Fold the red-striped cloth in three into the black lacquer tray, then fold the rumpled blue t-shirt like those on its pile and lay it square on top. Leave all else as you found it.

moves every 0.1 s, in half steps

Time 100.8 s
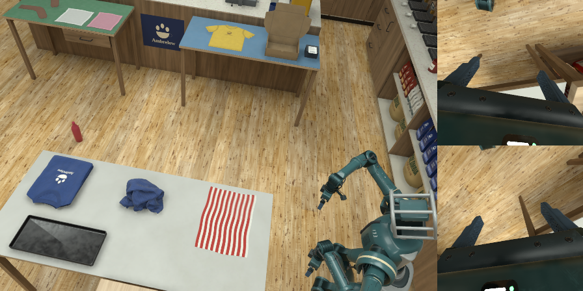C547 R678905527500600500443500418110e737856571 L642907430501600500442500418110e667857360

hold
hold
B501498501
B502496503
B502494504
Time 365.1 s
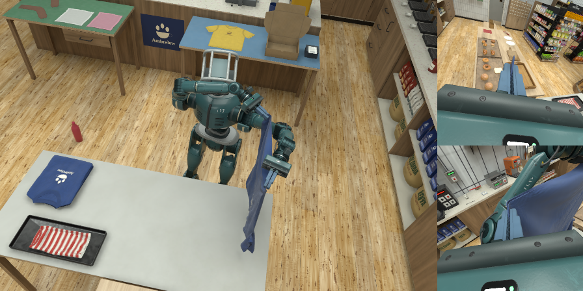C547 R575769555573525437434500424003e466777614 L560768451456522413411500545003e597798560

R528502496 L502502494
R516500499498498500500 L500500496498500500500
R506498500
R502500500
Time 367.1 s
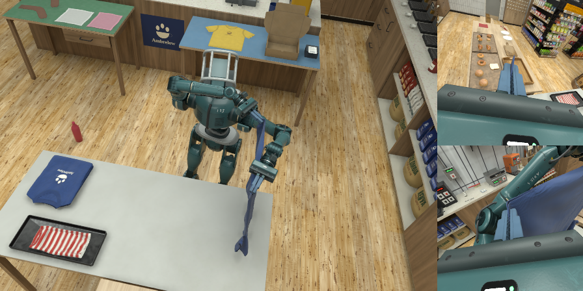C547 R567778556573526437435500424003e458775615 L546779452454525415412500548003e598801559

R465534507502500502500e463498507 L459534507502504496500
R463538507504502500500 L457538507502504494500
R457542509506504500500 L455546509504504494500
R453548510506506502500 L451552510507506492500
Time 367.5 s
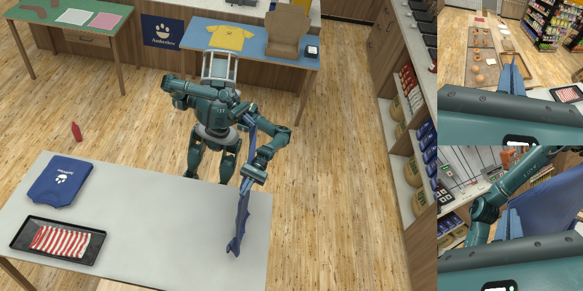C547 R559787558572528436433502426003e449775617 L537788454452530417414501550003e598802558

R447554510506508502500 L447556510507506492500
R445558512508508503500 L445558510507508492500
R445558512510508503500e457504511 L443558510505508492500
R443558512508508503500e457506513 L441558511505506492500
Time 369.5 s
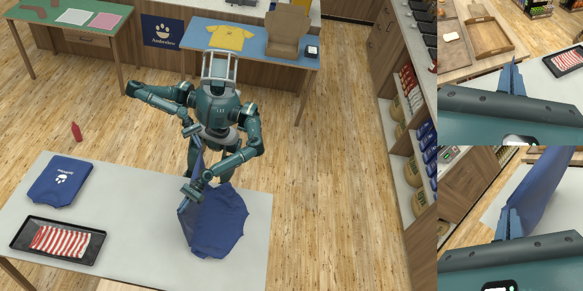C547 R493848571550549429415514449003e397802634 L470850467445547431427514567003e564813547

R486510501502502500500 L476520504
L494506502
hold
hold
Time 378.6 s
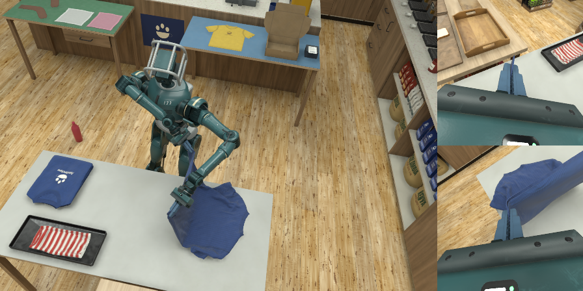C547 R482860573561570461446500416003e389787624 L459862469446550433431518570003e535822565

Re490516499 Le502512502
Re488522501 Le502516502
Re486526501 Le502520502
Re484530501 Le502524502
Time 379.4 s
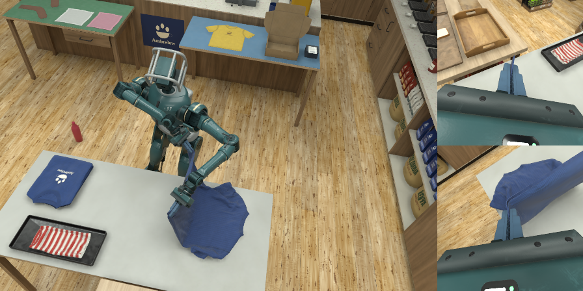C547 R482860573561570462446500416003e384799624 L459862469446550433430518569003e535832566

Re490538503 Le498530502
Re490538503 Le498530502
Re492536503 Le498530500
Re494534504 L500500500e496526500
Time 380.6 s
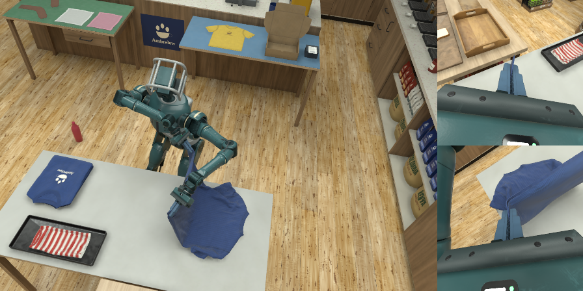C547 R482860573561570461446500416003e381813626 L459861469446550433430518569003e534843567

hold
L500500500
Re496506494
Re489524481
R500500502e484544471
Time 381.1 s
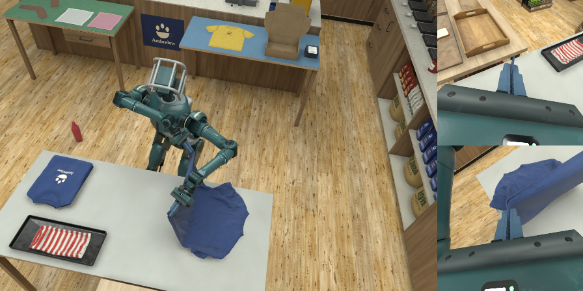C547 R482860573561570461446500416003e380815624 L459861469446550432430518569003e534843566

Re485556465
Re489558465
R500502500e493560467
Re496566468
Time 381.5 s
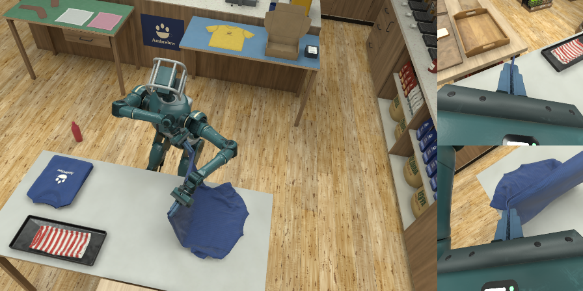C547 R482860573561570461446500416003e377828617 L459861469446550433430518569003e534843566

Re500570470
R500502500e506564474 L498502500
R494508502502502500500e497538488 L492508501
R484516505502506500500e484514499 L484516505
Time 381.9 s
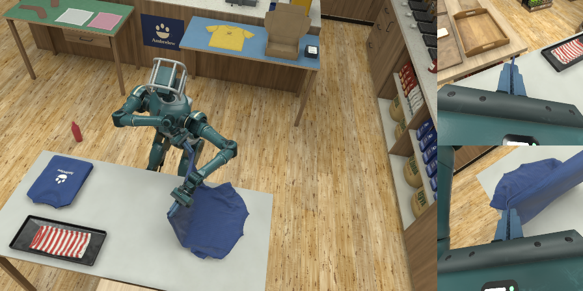C547 R482860573561569461446500416003e377840612 L459862469446550432430518569003e534843566

R471526508504510500500 L471526506500500498500
R461534509504512498500 L459534507498500496500e485506487
R451544510506514498500 L451546508498500494500e479508482
R445552510508516499500 L445552510
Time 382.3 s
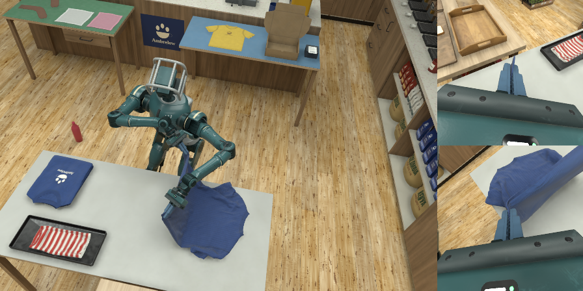C547 R473868575557570458438503421003e369842613 L451870471447551432431520569003e531843564

R441558511508518499500 L439556511500500494500
R437558513508520501500 L437560511498498494500e462504477
R435560515508520501500 L437562511498498494500e460514475
R437560513508520499500 L439560511500500494500
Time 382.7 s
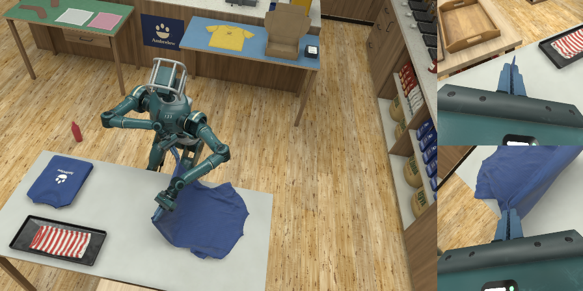C547 R460880578551573454428508431003e358847616 L437883473450553431431523568003e523845559

R441556511508518499500 L441556511500500494500
R443552512508518499500 L445552510498498494500
R447552512508518499500 L449550508
R451550510506518498500 L451548508500500496500
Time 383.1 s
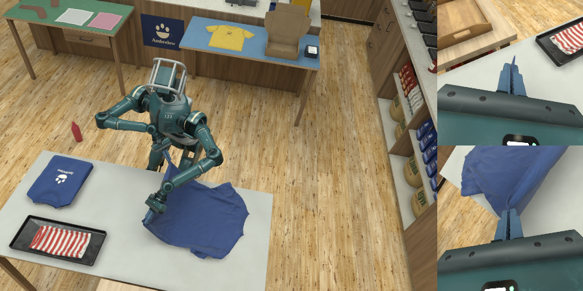C547 R447892580546574452419513443003e348853620 L425894476453555431431526568003e513848554

R451548510506518498500 L451550508500500494500
R449550510506518498500 L451550510501500492500
R449550510506518498500 L451550510500500494500e447514486
R451550510508518499500 L451550508500500494500
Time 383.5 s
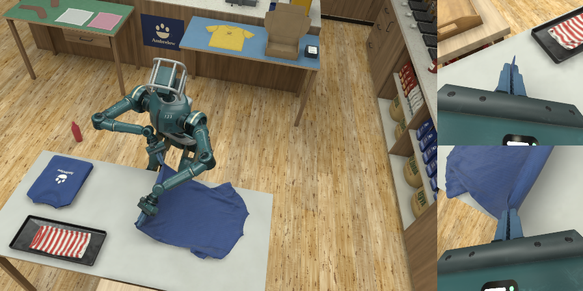C547 R438902582541576449413516454003e340860625 L415904478455557431433529568003e502851550

R451548510508516497500 L451548508500500494500
R451546510506516496500e469528532 L453548508500500494500
R453544508506518498500e470524530 L455544509500500494500
R457542509506516498500e476526528 L459542507500500494500
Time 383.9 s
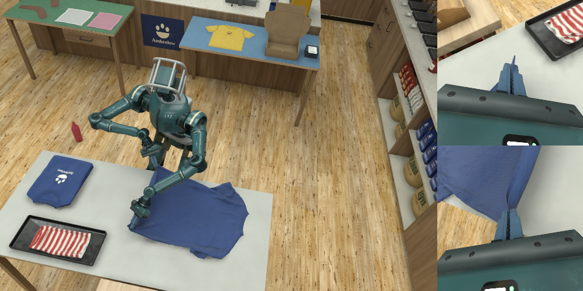C547 R426913584536578448408521468003e334867632 L404916480458560432434531568003e490856549

R459540509506516498500e476524528 L461540507500502494500
R461536507504516498500e480520527 L463536507500502494500
R465534507504514498500 L465534507502500494500
R465534507504514498500 L465534507502500494500
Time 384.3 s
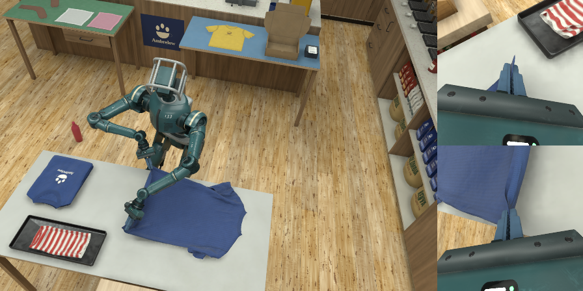C547 R417922586531579447405523479003e329872638 L396924481460562433436533569003e480860549

R465532507504514498500 L465532507502502496500
R465532507504514496500 L465532507502502496500
R465532507504514496500 L465532507500502494500
R465530507504514498500 L467530506500502494500
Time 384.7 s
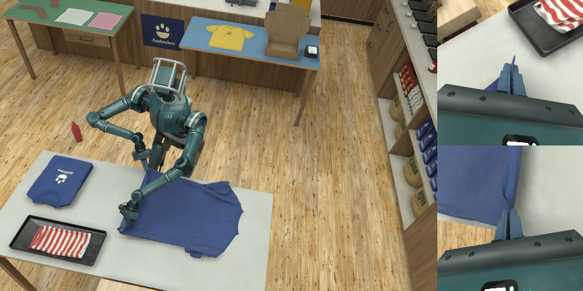C547 R410929588527580446404526490003e325877644 L388931483462565434438535570003e471865551

R467528506504514498500 L469530506502500496500
R471526506504512498500e490508521 L471528506502500496500
R473524506504512498500e490506519 L471524506500502496500
R476522504504512498500e493510517 L476522504500502496500
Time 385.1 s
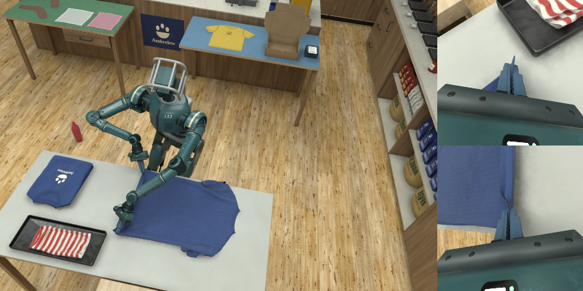C547 R403934589523581446404528501003e323879649 L382937484463567435439536571003e462870554

R480520504502508498500e493508517 L482518503502500496500
R484514503502506500500 L486516503
R488508503502504500500 L490510503500500498500
R494506502502504500500 L492506501
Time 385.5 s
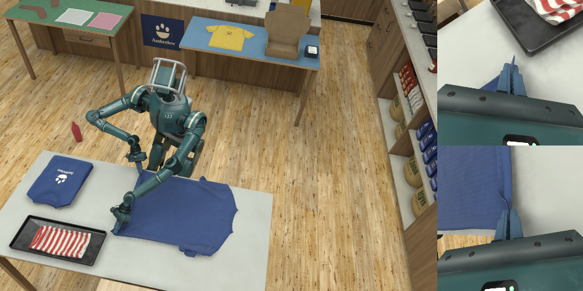C547 R400938590521582447404528506003e322881652 L378941485465568436440536571003e457873556

R498502500500502500500
R500500500
hold
hold
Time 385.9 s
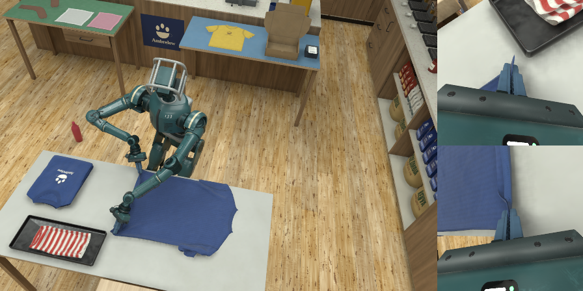C547 R399938590520582446404528507003e322881653 L378941485465568436440536571003e456874557

hold
hold
hold
hold
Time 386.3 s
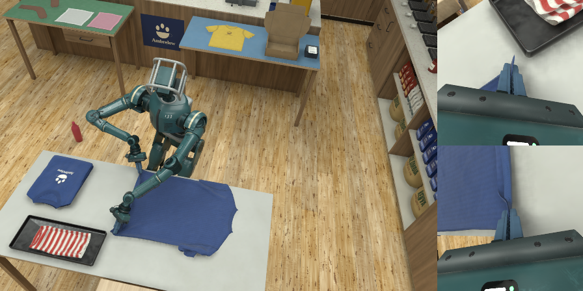C547 R399938590520582446404528507003e322881653 L378941485465568436440536571003e456874557

hold
hold
hold
hold
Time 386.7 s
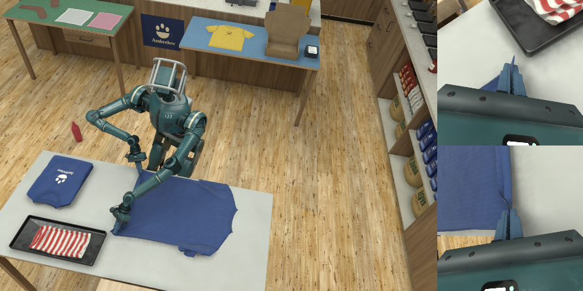C547 R399938590520582446404528507003e322881653 L378941485465568436440536571003e456874557

hold
hold
hold
hold
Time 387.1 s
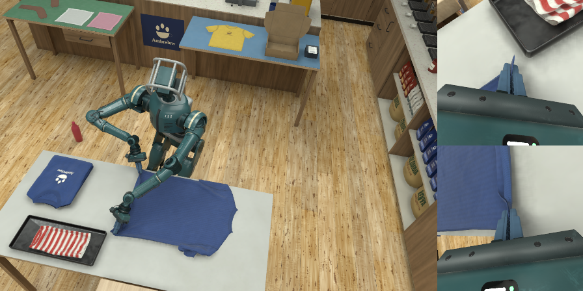C547 R399938590520582446404528507003e322881653 L378941485465568436440536571003e456874557

hold
hold
hold
hold
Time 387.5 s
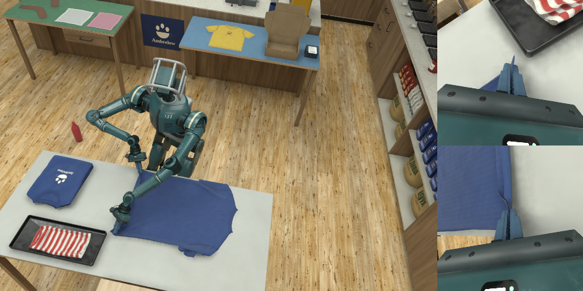C547 R399938590520582446404528507003e322881653 L378941485465568436440536571003e456874557

hold
hold
hold
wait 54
R500500500500502498500
